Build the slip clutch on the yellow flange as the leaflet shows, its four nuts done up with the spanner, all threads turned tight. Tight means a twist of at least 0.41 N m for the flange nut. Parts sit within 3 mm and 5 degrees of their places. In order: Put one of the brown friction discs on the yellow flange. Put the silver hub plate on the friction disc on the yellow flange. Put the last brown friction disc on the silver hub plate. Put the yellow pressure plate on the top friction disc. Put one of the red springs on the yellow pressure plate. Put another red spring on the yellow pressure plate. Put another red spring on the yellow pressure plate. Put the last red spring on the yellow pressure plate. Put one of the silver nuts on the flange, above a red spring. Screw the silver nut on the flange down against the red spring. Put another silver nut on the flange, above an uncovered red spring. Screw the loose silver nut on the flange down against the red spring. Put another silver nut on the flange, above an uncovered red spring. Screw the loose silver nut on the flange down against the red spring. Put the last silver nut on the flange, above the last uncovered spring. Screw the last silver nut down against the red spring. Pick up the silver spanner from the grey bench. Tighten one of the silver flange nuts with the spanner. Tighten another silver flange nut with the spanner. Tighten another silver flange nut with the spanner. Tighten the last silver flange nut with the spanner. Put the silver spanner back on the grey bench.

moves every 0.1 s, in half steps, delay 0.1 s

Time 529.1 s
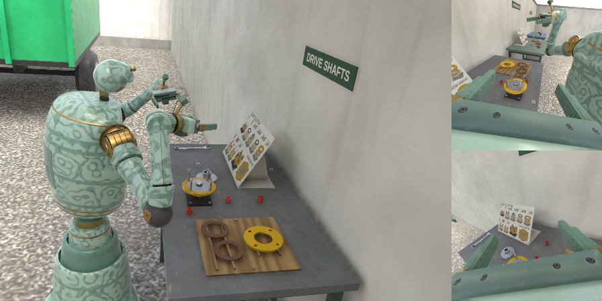C524 R491614570562519576578495437110e463672503 L445636682540515409408515463110e367674732

hold
R499494498 L499494498
R496484498e494484495 L497484499e494478502
R496470498e487470492 L496470498e488460501
R496458498e486458490 L496456498e489448498
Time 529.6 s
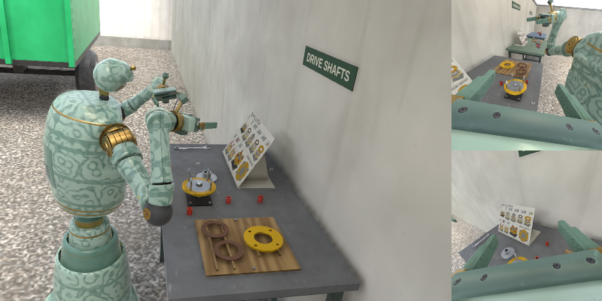C524 R491612569562519576578495437110e463670502 L445633682539515409408515463110e367672732

R496448498502500499500e488448489 L497448499502500499500e494442499
R499446498e489444488 L500448500e496444498
R500454500e490452490 L500454500e495450496
R500460500e491456494 L500458500e494454495
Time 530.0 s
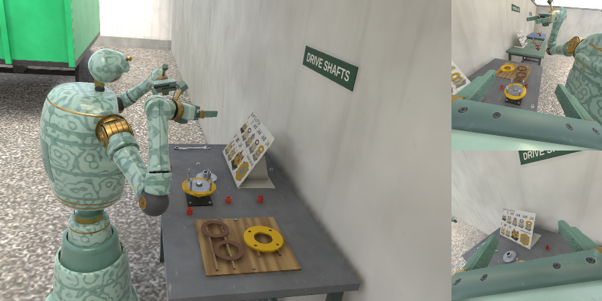C524 R490601569562519576578495437110e460659500 L444622681539515409408515463110e366660732

R500460500e491458494 L498460501e492454496
R500460500e491458494 L500460500e492456496
R498462501e491458494 L500462500e495456496
R500462500e492460496 L500464500e495458496
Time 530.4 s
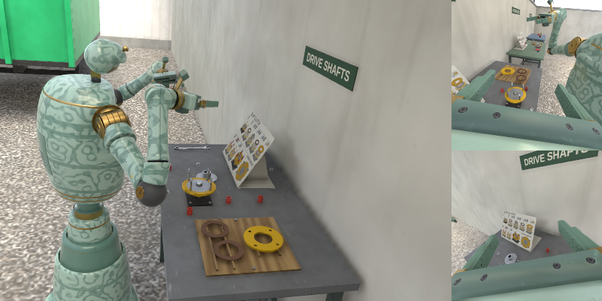C524 R490592569562519576578496438110e458650498 L444614682539515409408515463110e365650731

R500462500e492460496 L500462500e495458496
R500464500e492460496 L500462500e495458496
R500466500e493462497 L500466500e495460496
R500468500498500501500e493464497 L500468500e493460497
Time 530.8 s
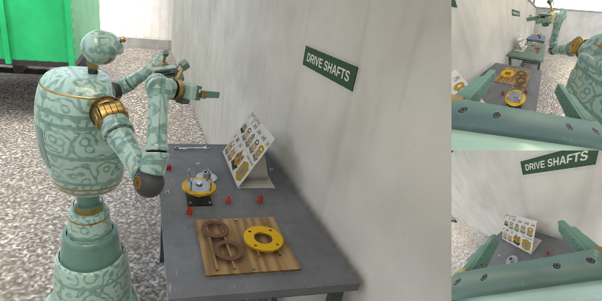C524 R491584569562519576578495437110e457641497 L445606682539515409408515463110e364641730

R500476500e490472500 L501476502498500501500e491462494
R500488500e490488500 Le493478497
L500498500
R501500502
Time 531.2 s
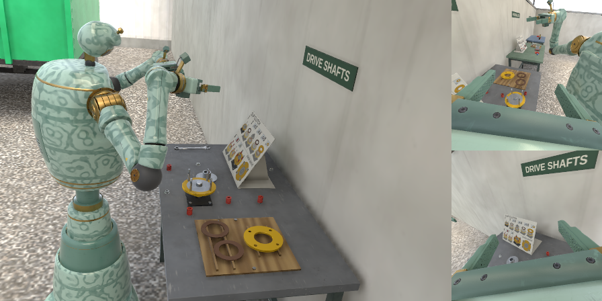C524 R491581569562520576578495438110e455635497 L445602682539515409408515463110e362633729

hold
hold
hold
R498498501
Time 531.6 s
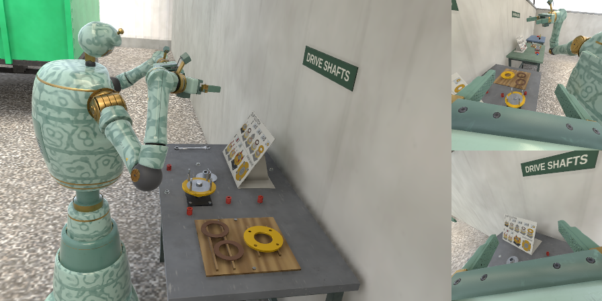C524 R491580570562520576578495438110e455635497 L445602682539515409408515463110e363633729

R498502508499494498500
R495506518497488495500
R490508528497482492500e494504499
R486510539496474491500e491504494
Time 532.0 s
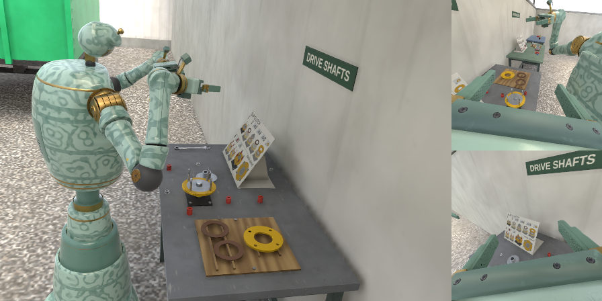C524 R490581572558519579581493442110e455636497 L445602682539515409408515463110e363633729

R481512547498468489500e492506496
R480512552502464489500e492510498
R477510555509462489500e490512500
R473508555516460489500e487514499
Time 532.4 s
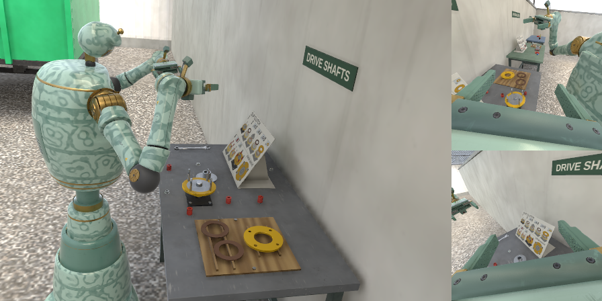C524 R486584583538516591592486464110e453637496 L445602682539515409408515463110e363633729

R474504550524462489500e484516499
R482498544532468493500e483516497
R495494535539476500500e481516496
R513494523545486505500e478516496
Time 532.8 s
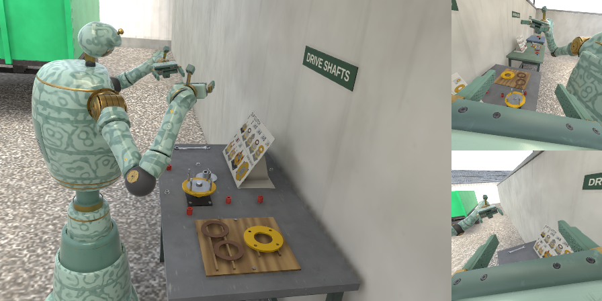C524 R482585594514496599598484486110e450639496 L445602682539515409408515463110e363634729

R537500511547500511500e477516494
R560516500544516518500e475516495
R582538489539530524500e472518495
R598566481530542533500e473514492
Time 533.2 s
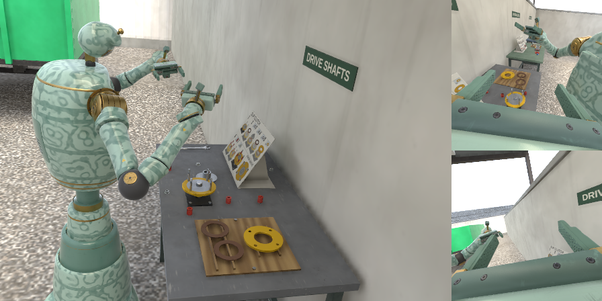C524 R492587596520465592598500479110e446643495 L445602682539515409408515463110e363633729

R607602472516550540500e472510490
R604640465500554546500e472506490
R590672458485556549500e472504490
R565698450472554551500e472502490
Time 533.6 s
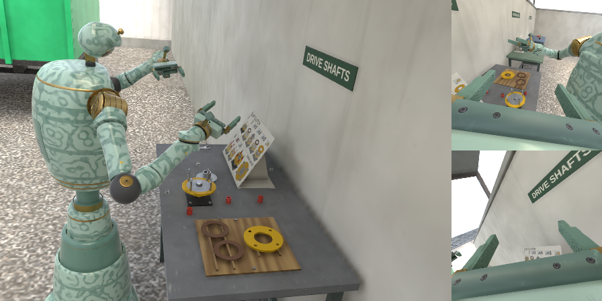C524 R514612590561471574579530446110e439646493 L445602682539515409408515463110e363634729

R536710446461546553500e473500489
R505712443454538553500e476498490
R476702441450530551500e479496490
R455682439449520550500e480496492
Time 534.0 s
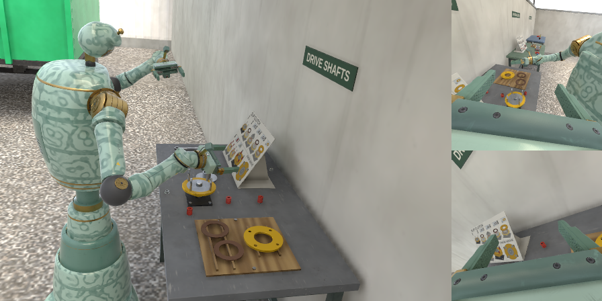C524 R520658578584519551543532416110e433647491 L445602682539515409408515463110e363633729

R443658442451514546500e485496493
R438632448455508541500e488498496
R442602455461502532500e489498495
R449576462469500526500e492498496
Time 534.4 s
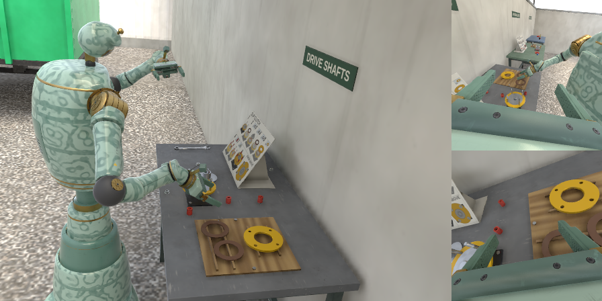C524 R509690566576558529528511405110e428647490 L445602682539515409408515463110e363633729

R459554472479500519500e496498498
R475530485488500511500e499498498
R490512492495500506500
hold
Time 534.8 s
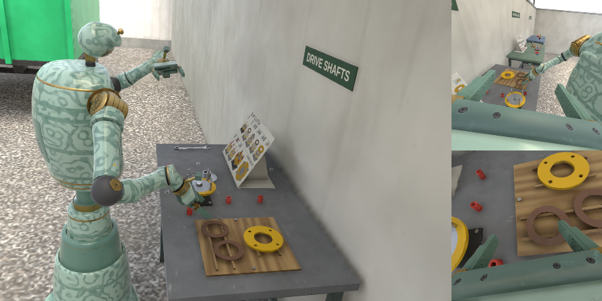C524 R501701561568570520528500404110e427647489 L445602682539515409408515463110e363634729

R500498500
R500498500500500500500
R500500500500500500460
R509512503500500500460
R523530509500500500460
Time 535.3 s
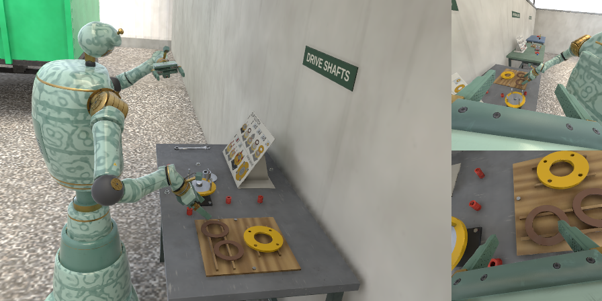C524 R501701561568571520528500404108e427646489 L445602682539515409408515463110e363633729

R528542510500500500461
R527546508e508534526
R522542507e503530522
R515532504e502520518
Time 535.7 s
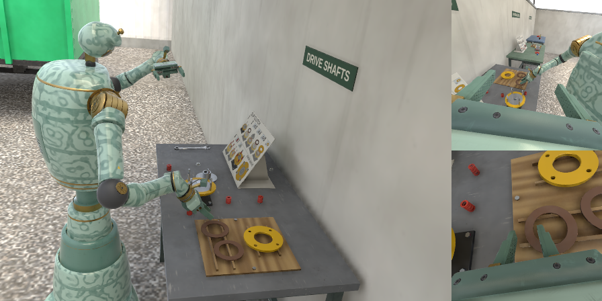C524 R507709563568571520528500404038e430652494 L445602682539515409408515463110e363634729

R512524504
R509518503
R504512502
R502504499500500500462
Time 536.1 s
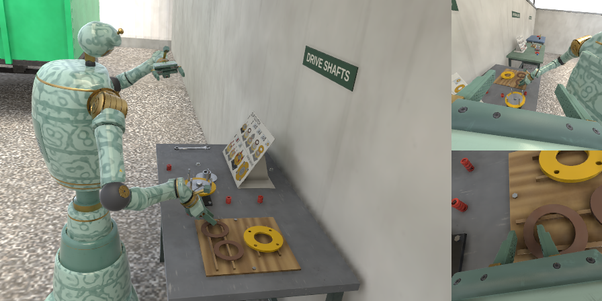C524 R510715564568571520528500404038e431656497 L445602682539515409408515463110e363633729

R500500500
hold
hold
hold
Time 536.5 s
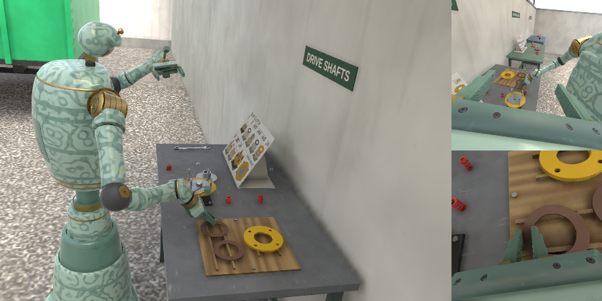C524 R510716564568571520528500404017e431656498 L445602682539515409408515463110e363633729

hold
R499478498
R500454500
R499436503
R498426508500502500500e513478486
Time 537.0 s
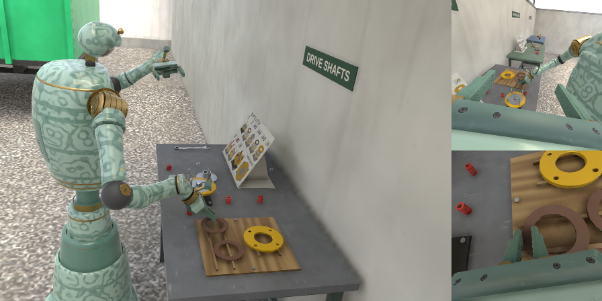C524 R510709564568571520528500404017e432653496 L445602682539515409408515463110e363633729

R494416526499506498500
R490410546501510497500
R483418567501512497500
R476434585501514497500
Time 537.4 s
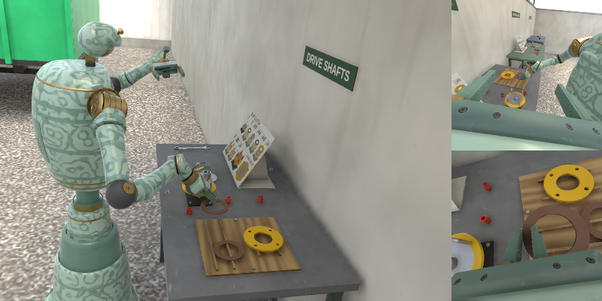C524 R508691571569570516523500403017e435653496 L445602682539515409408515463110e363633729

R468448595499512498500
R464462600500508500500e505586630
R458472602500502500500e496570629
R451482602500496500500e491552618
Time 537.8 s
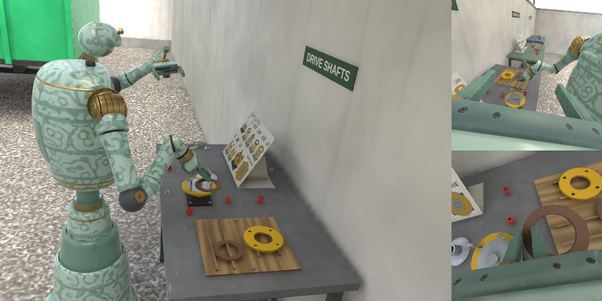C524 R501681591571570511515500401017e438671520 L445602682539515409408515463110e363633729

R444490602500490500500
R442494599500486500500
R440500590498486501500
R442506579499488503500
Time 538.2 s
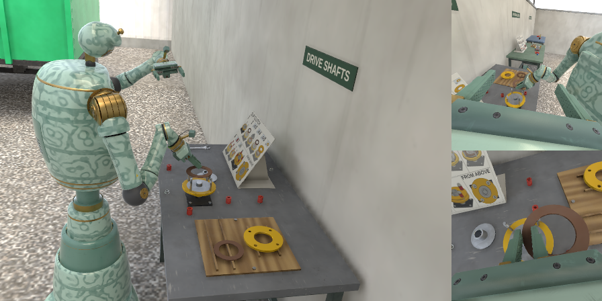C524 R488680613570570516523500403017e435679543 L445602682539515409408515463110e363633729

R455514555501492502500
R471518532
R485514513
hold
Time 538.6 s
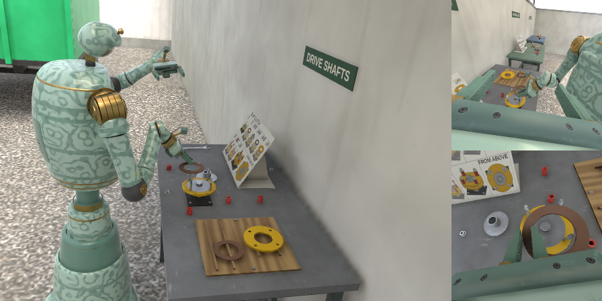C524 R480683624568571519527500404017e432681552 L445602682539515409408515463110e363633729

R502500499500498500500
R502498499
hold
hold
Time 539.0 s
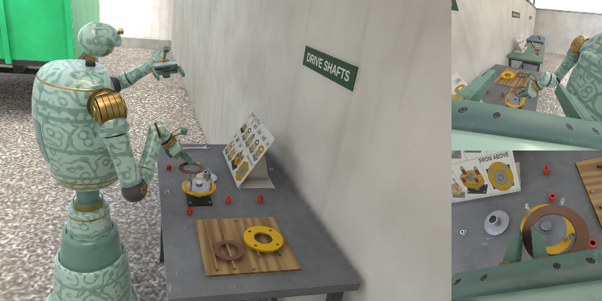C524 R480683624568571520528500404017e432681552 L445602682539515409408515463110e363633729

hold
R517502503
R535506508
R543510509499502503500
R540512509
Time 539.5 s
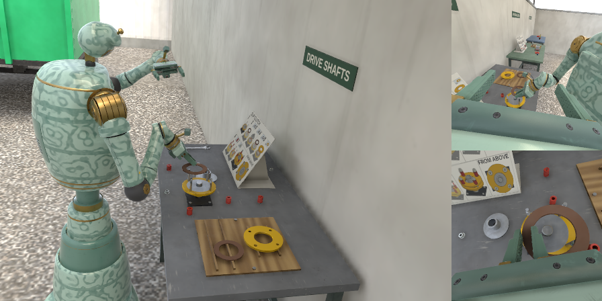C524 R485684625568571519528500404017e435680552 L445602682539515409408515463110e363633729

R526518506501500502500
R514522503501500502500
R504520499
R500518500
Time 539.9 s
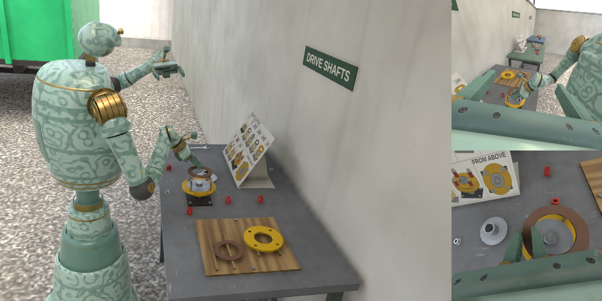C524 R490688626567572519527501404017e439679552 L445602682539515409408515463110e363633729

R500520500
R499522498
R499532498
R499540498
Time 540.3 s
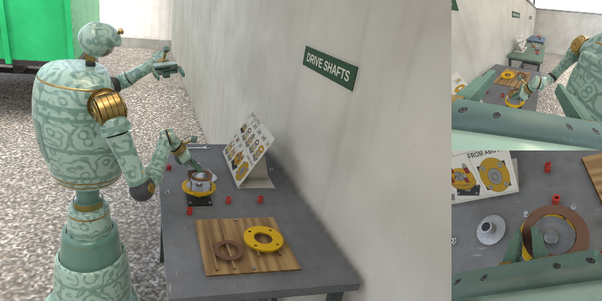C524 R490693626567572519527501404017e440679550 L445602682539515409408515463110e363633729

R499542498
R499542498
R498534501
R498522501
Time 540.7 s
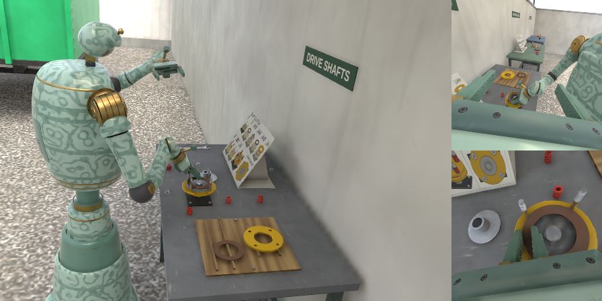C524 R490702626567572519527501404017e440678546 L445602682539515409408515463110e363633729

R499510498
hold
hold
R499504498498500501510
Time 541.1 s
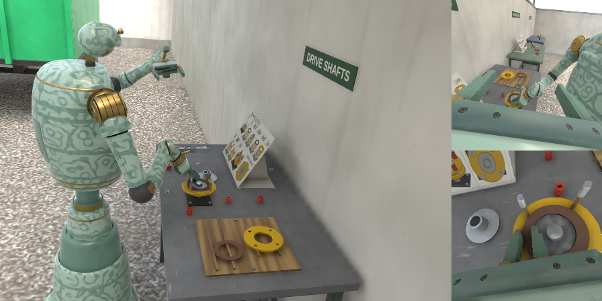C524 R490704626567572519527501404017e441678546 L445602682539515409408515463110e363633729

hold
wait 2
R501498497
R501474497
R501442497
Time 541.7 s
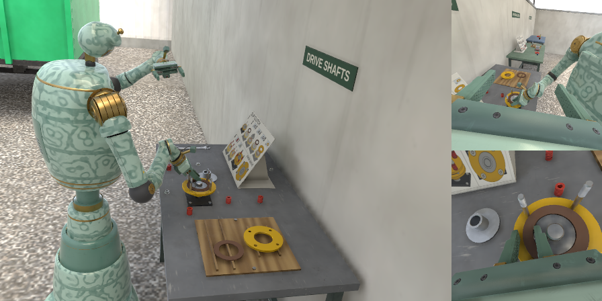C524 R490704626567572519527500404027e441678546 L445602682539515409408515463110e363634729

R500426500
R500426500
R504438492500504500500
R508448480502510499500
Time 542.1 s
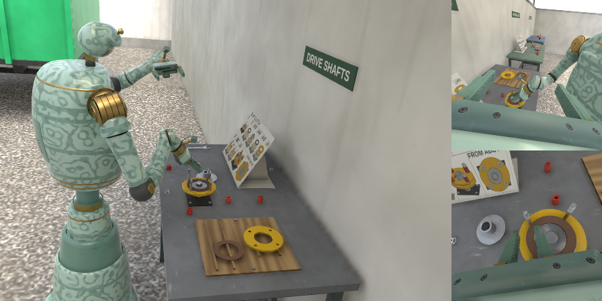C524 R490690626567572519527500404027e440679550 L445602682539515409408515463110e363633729

R520460455501518497500
R531470428499526496500
R539484405500532493500
R546498391499534491500
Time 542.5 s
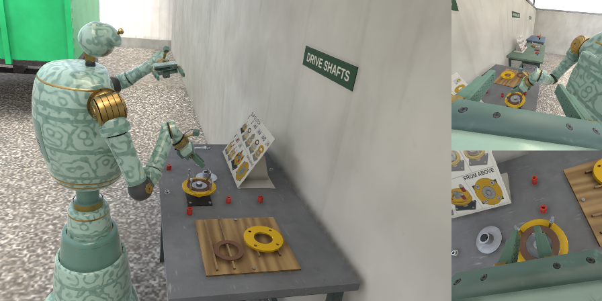C524 R494681617569571511515501401027e437680552 L445602682539515409408515463110e363633729

R547510385499534491500
R544518384498530494500
R540524385498522497500
R537526387499516498500
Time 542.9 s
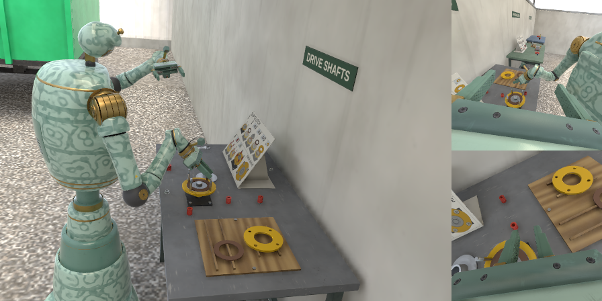C524 R504683593574567494491500400027e436678538 L445602682539515409408515463110e363633729

R533528390500510500500
R530530389499504503500
R526530390501498504500
R521528389502494506500
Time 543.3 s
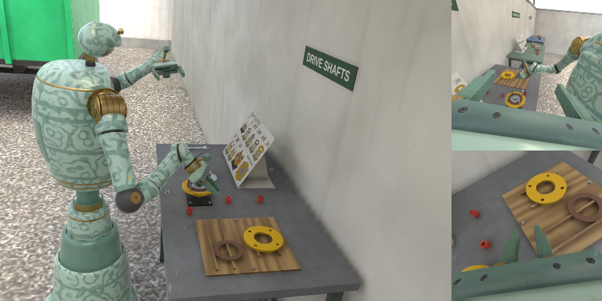C524 R512689569573567488484500401027e436669515 L445602682539515409408515463110e363633729

R513524392500494507500e480416404
R506518399e474426428
R500516422499502503500e475450454
R498514448499504503500e481474476
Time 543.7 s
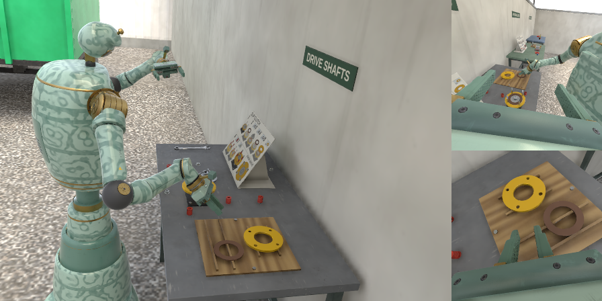C524 R516694546571570491487500401027e432651494 L445602682539515409408515463110e363634729

R498508472
R499502491
hold
R500500500
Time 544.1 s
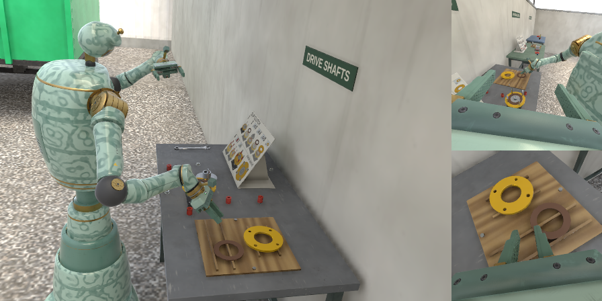C524 R516696539570571490486500401027e430647491 L445602682539515409408515463110e363633729

hold
L502498499
L508496494496498498500
L516494489491498494500e505504497
L526492485486498490500e509504496
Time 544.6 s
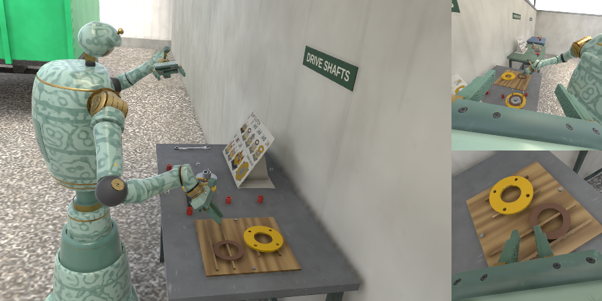C524 R516696539570571490486500401027e430647491 L446601681540512409409515462110e363634729

L535490481482496488500e515506494
L546488478478494489500e519510492
L556488479473490489500e522512490
L565490477470484492500e523514487
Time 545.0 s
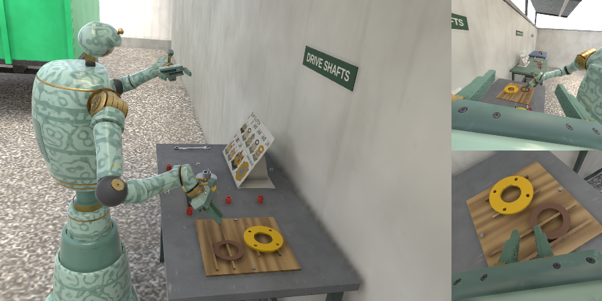C524 R516696539570571490486500401027e430647491 L455599677543496410411516457110e366635728

L574494481467480494500e526514485
L582504485466474499500e527516483
L591520488466470504500e528518481
L596538492469464512500e531518478
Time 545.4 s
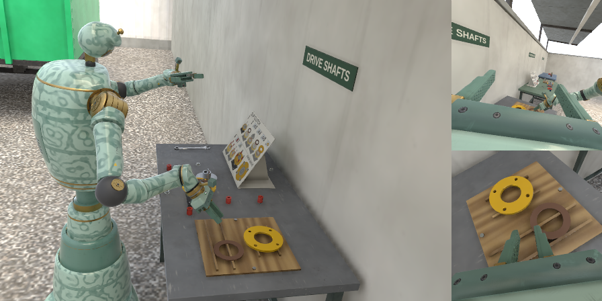C524 R516696539570571490486500401027e430647491 L472599673556474422420506440110e372638725

L600560494473460521500e530516477
L599584495478458528500e530516477
L591608495485458535500e531516474
L579634492493458543500
